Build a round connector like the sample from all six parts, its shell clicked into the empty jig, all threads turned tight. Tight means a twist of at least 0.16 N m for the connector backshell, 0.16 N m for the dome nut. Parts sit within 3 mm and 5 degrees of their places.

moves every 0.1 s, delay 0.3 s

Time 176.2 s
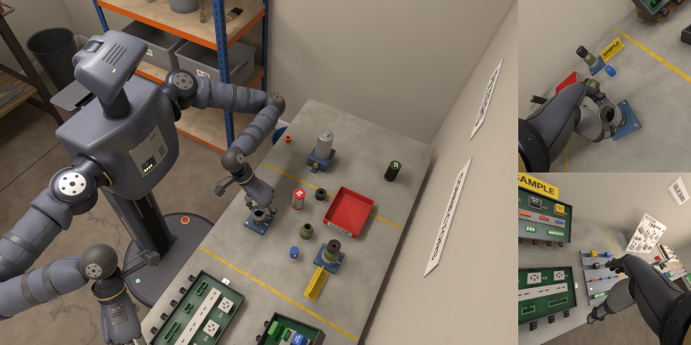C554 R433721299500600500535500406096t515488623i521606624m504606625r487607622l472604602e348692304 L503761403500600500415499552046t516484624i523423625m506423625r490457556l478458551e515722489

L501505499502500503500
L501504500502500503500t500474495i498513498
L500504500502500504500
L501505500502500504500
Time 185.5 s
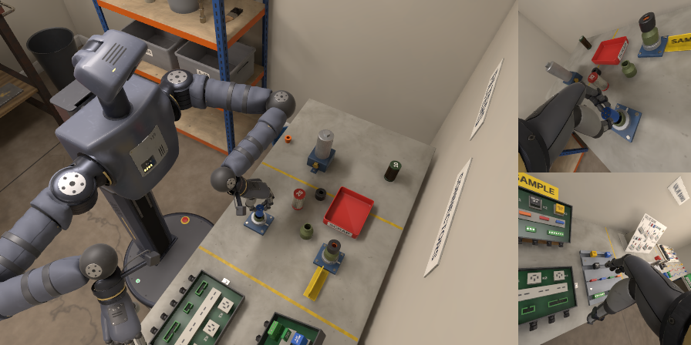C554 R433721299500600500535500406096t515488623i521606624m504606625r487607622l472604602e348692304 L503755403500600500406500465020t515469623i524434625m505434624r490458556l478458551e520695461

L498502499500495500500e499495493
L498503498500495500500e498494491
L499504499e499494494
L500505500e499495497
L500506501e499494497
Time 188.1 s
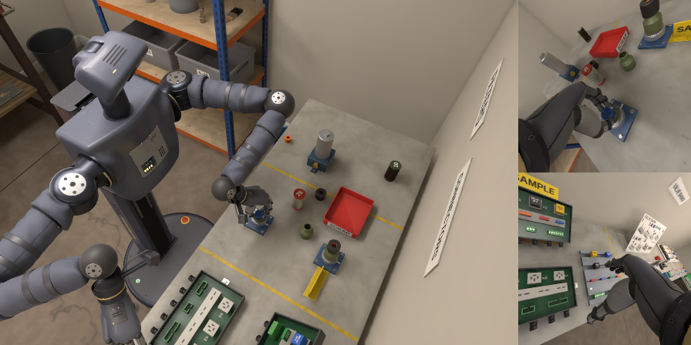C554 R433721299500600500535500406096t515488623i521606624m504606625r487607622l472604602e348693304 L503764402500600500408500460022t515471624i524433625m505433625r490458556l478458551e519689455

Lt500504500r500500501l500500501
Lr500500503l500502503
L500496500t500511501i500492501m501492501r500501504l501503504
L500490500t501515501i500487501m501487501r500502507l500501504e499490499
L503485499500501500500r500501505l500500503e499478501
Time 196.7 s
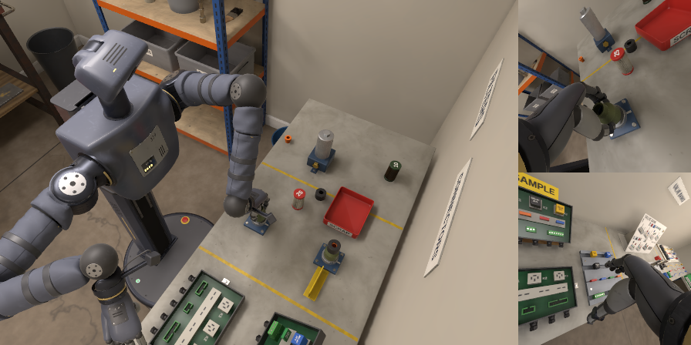C554 R434721299500600500535500406096t515488623i521606624m504606625r487607622l472604602e348692304 L503763403500600500454500411037t516478624i524426625m505426625r490457556l478458551e496655430

L498503501501524501500t500478494i498513498m501511496e515508512
L497503502501548501500e531518529
L498502502500558501500t499479495m501511497e540527542
L498502502499558501500e541535551
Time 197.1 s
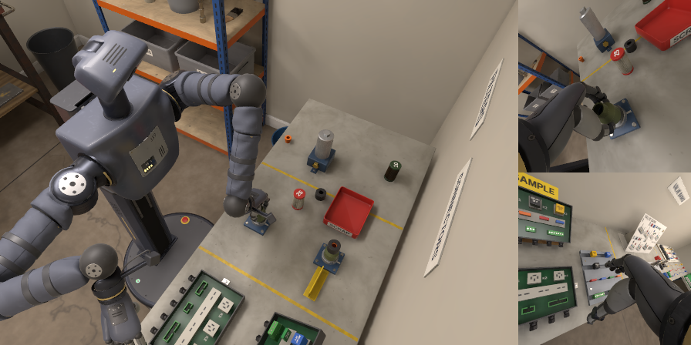C554 R433721299500600500535500406096t515488623i521606624m504606625r487607622l472604602e348692304 L503763403500600500451500413037t516478624i524426625m505426625r490457556l478458551e496655430

L498502502499559501500e537538559
L499502501499559500500e526524560
L498502502499559500500t500481495i498513498m500511497e517516563
L498502502500559500500i498512498e513518572
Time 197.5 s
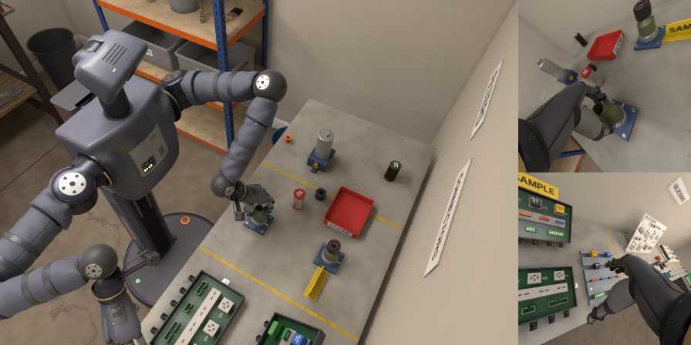C554 R434721299500600500535500406096t515488623i521606624m504606625r487607622l472604602e348692304 L502763403499600501403500477037t516478624i524425625m507426625r490457556l478458551e511664446

L499502502500559500500
L500502503500559500500e495494553
L500502502500556500500
L499502502500552501500e489469509
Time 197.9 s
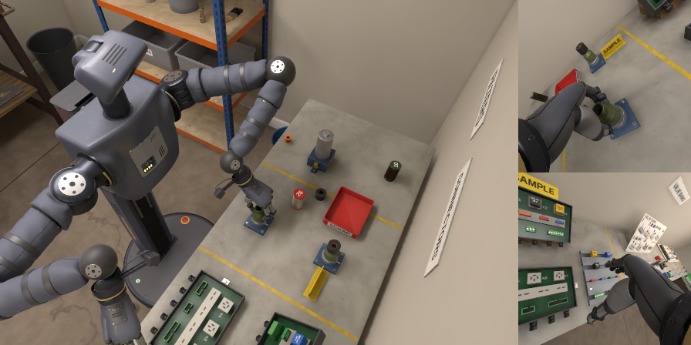C554 R433721299500600500535500406096t515488623i521606624m504606625r487607622l472604602e348692304 L503763403500600501419499559037t514478624i524425625m507425625r490457556l478458551e519673473

L499502502500540501500e491471494
L500501502500525501500e495485493
L500501502500515501500e498496497
L500502502500512500500t503481496e500501500
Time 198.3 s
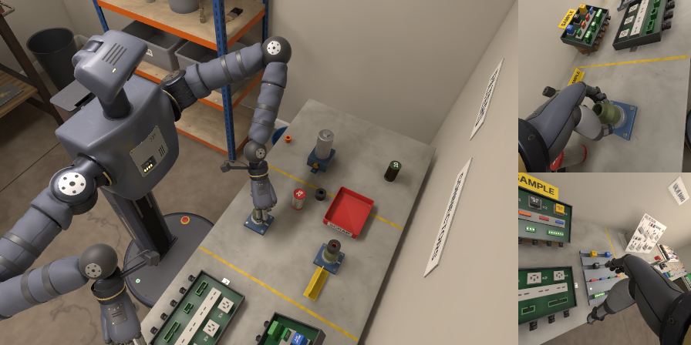C554 R433721299500600500535500406096t515488623i521606624m504606625r487607622l472604602e348692304 L503763404500600501484499599037t514478624i524425625m507425625r490457556l478458551e516665487

L500502502500511500500e501502500
L500502502500511500500e502504502
L500502501500512500500e504512507
L499502501500512500500
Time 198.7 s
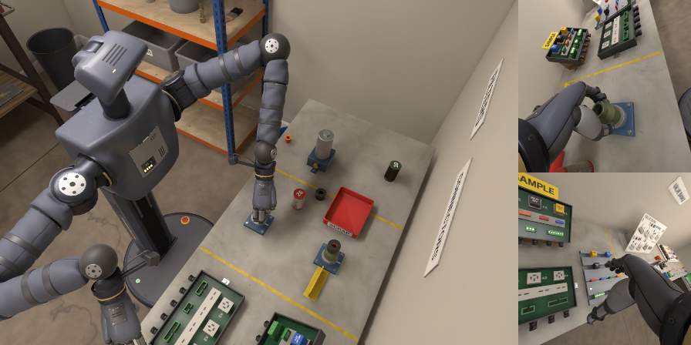C554 R433721299500600500535500406096t515488623i521606624m504606625r487607622l472604602e348692304 L503763403500600500506500600037t514478624i524425625m507425625r490457556l478458551e515661486

L499502502500512501500
L500502502501512501500t503480495
L500502502501517500500e505537515
L499502501501527500500e506550513
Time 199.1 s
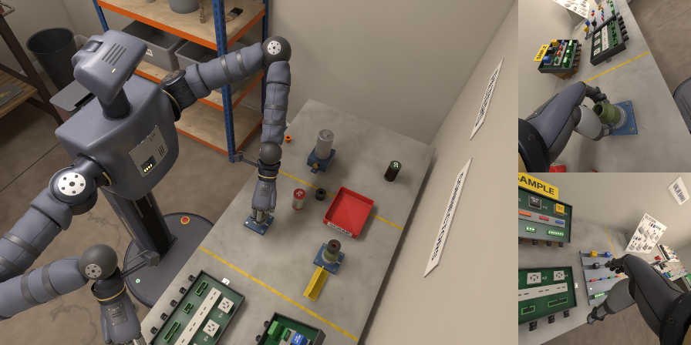C554 R433721299500600500535500406096t515488623i521606624m504606625r487607622l472604602e348692304 L503763403500600500523500597037t514479624i523426625m507426625r490457556l478458551e516666489

L500502502500536500500
L501502502500543501500
L500502501500551501500
L500502500500557500500e507515456
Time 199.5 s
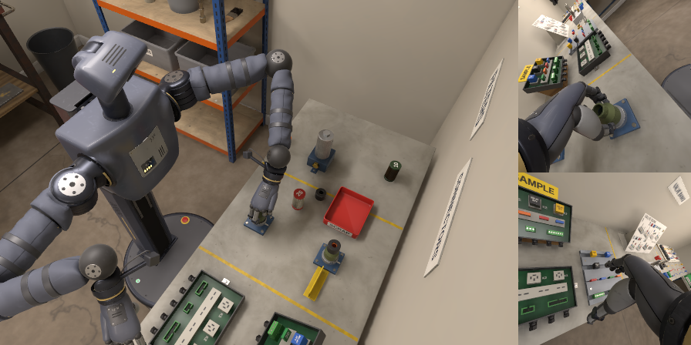C554 R433721299500600500535500406096t515488623i521606624m504606625r487607622l472604602e348692304 L503763403501600500551499586037t515479624i523426625m506426625r490457556l478458551e519682495

L500502500500559500500
L499502500501549500500t501489498i499507499m500506499e501504455
L499502501501527500500t500499500i500501500m500501500
L500501501501508500500t499501500i500498500m500498500
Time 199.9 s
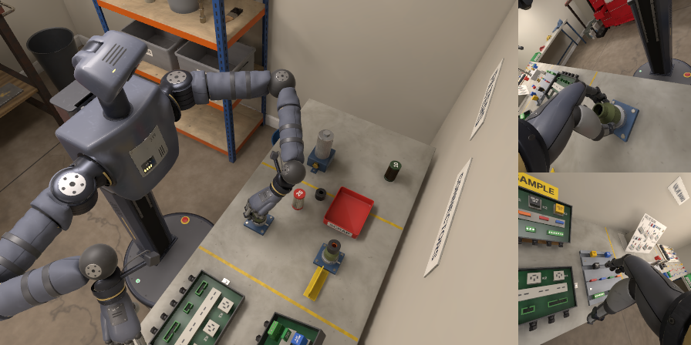C554 R433721299500600500535500406096t515488623i521606624m504606625r487607622l472604602e348692304 L503763403501600499596500527037t516478624i523426626m507426625r490457556l478458551e521693484

L500501502500497500500t499502500i500497500m500497500
L500502502500484500500t499503500i500496500m500496500
L498501502500464500500t500503500i500496500m500496500e500498533
L498500501500450500500i500498500m500498500
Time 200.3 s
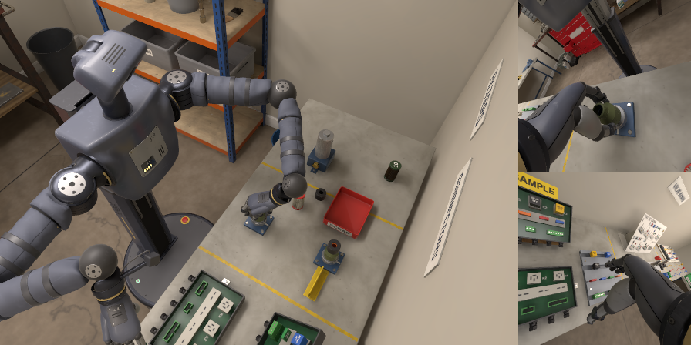C554 R433721299500600500535500406096t515488623i521606624m504606625r487607622l472604602e348692304 L503763403500600500600500495041t516481624i524424626m506425625r490457556l478458551e521694472

L499499501500445500500t500502500r500502502l500501501e495488545
L499499501499448500500t500502500r500502504l501502503
L500498500499456500500l501502505e494481528
L500500499500462500500r500501507e495472514
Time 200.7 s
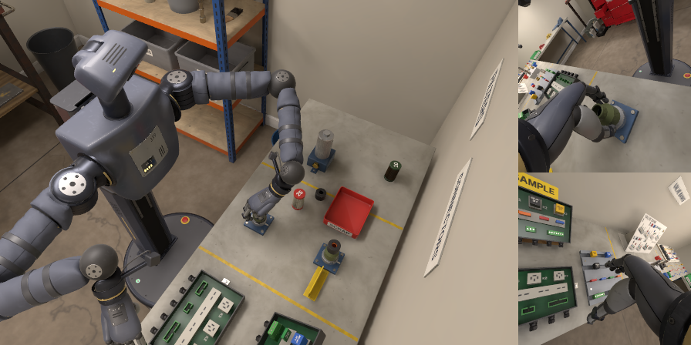C554 R434721299500600500535500406096t515488623i521606624m504606625r487607622l472604602e348692304 L503764403500600501588499548048t515484624i524421626m506421625r490457556l478458551e521693484

L500500499500466500500r500501505
L500500500499471500500r500501505l500500502
L499499500499476500500r500500502l500500502
L499500501500478500500r500500502e498491500
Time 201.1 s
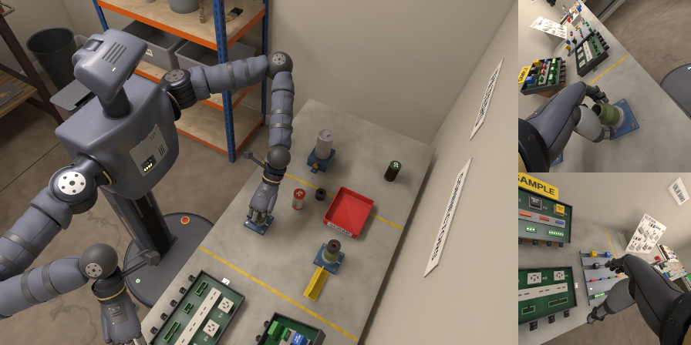C554 R433721299500600500535500406096t515488623i521606624m504606625r487607622l472604602e348691304 L503764403500600501542499591049t515485624i524421626m506421625r490459562l479461556e519684495

L500500500500478500500l500500502
L501500500500474500500
L501499500500468500500
L501500500500463500500
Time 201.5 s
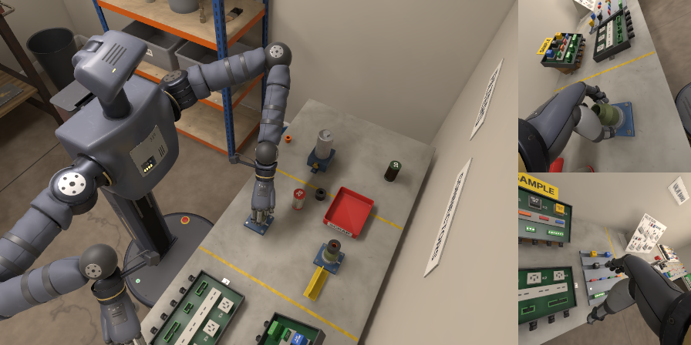C554 R433722299500600500535500406096t515488623i521606624m504606625r487607622l472604602e348692304 L502764403500600500508500600049t515485624i524421626m506421625r490460566l478461558e518675495

L501500499500458500500l501500501e506523489
L500499499500452500500
L500499499500447499500e509516457
L500500499500444499500
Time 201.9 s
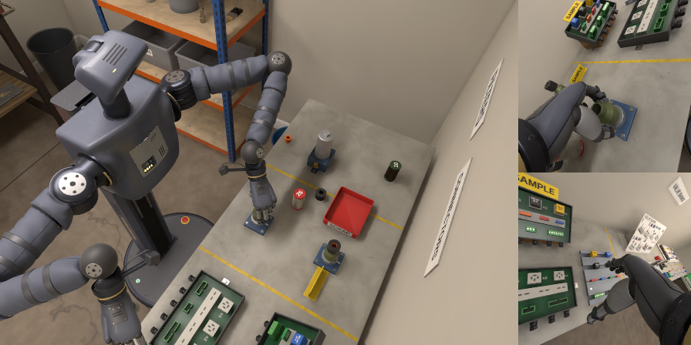C554 R433721299500600500535500406096t515488623i521606624m504606625r487607622l472604602e348692304 L502764404500600501461499592049t515485624i524421626m506421625r490460566l478461559e518686498

L500500499500444499500e503516441
L499501500501444500500e499512442
L499501500501444500500e496495443
Re499501500 L499501500501445501500e492478445
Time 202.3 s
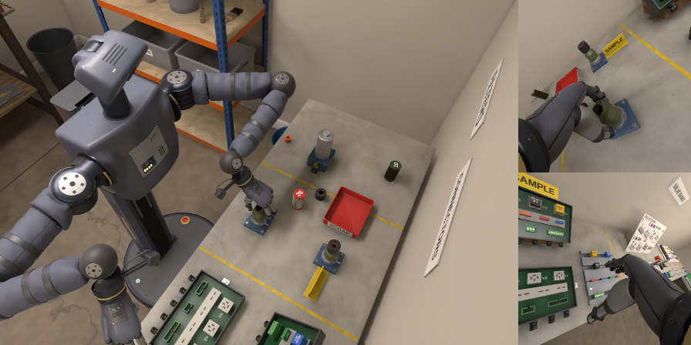C554 R433721299500600500535500406096t515488623i521606624m504606625r487607622l472604602e348692304 L503763403500600499407500537049t515485624i524421626m506421625r490460566l479461560e521694482

L499500500501450500500e491471456
L499499500501462500500e491477469
L500499500501472500500
L501500501501476501500
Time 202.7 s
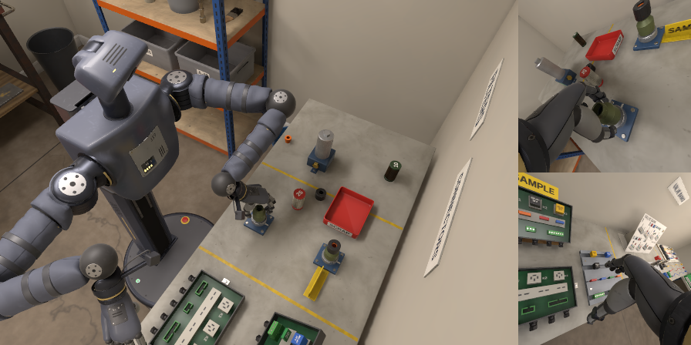C554 R433721299500600500535500406096t515488623i521606624m504606625r487607622l472604602e348692304 L503764403500600499409499459049t515485624i524421626m506421625r490460566l479461560e520693460

Re500499500 L501500500501479501500e501530501
L502500499500486501500e502539507
L502501500500494501500
hold
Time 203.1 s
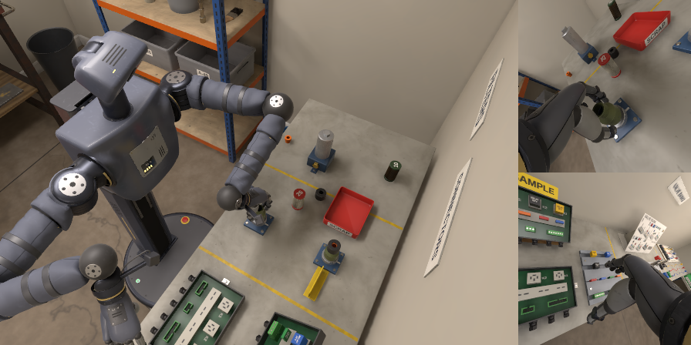C554 R433721299500600500535500406096t515488623i521606624m504606625r487607622l472604602e348692304 L503763403500600500434500425049t515485624i524421626m506421625r490460566l479461560e517689451

L499500500500500500500
hold
L500500500
hold
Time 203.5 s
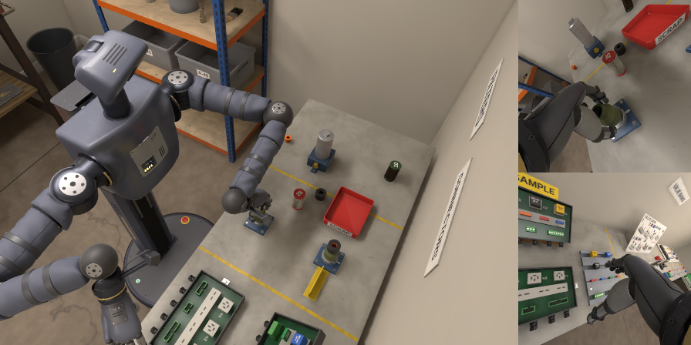C554 R434721299500600500535500406096t515488623i521606624m504606625r487607622l472604602e348692304 L503763403499600500441499419049t515485624i524421626m506421625r490460566l479461560e518699453

L500500500500502499500
L499500500500505499500t500498500i500502500m500501500e500495499
L499500500500505499500t500495500i500505500m500504500
Li500505500
Lt500495500i500505500m500504500
